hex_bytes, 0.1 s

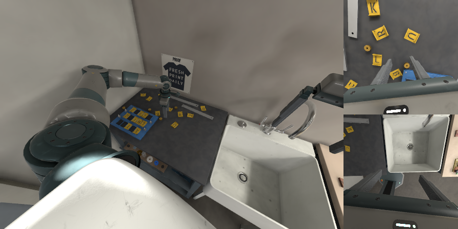R 391 293 182, 0 100 0, 78 0 -63, 128. L -42 641 588, 0 100 -1, -19 -1 -98, 61. Base. Head 39 48. Camera 709, 0 75 66, 100 0 0

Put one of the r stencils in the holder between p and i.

8008008008008008000008F578C8067F3803786864800800800800800
